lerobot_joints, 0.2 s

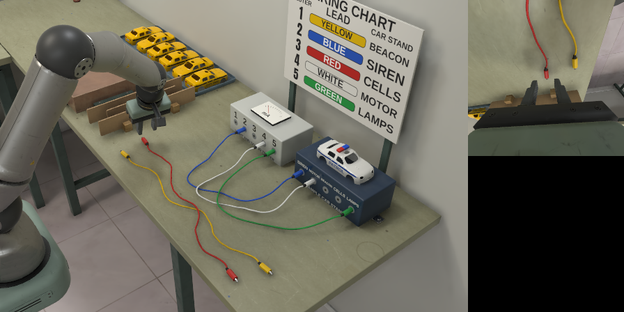R joints 24 30 47 112 -2 37 -66, 499 185 72, 4 37 -93, -99 11 0, 34. Torso joints 419. Camera -21 -924 919, 47 63 -62, 80 -60 0
{"j1.pos": 24.5, "j2.pos": 29.7, "j3.pos": 46.7, "j4.pos": 112.4, "j5.pos": -1.6, "j6.pos": 37.4, "j7.pos": -66.0, "grip.pos": 31, "t1.pos": 418.6}

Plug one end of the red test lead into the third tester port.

{"j1.pos": 22.4, "j2.pos": 31.5, "j3.pos": 45.1, "j4.pos": 113.0, "j5.pos": -2.7, "j6.pos": 34.9, "j7.pos": -65.0, "grip.pos": 22, "t1.pos": 418.6}
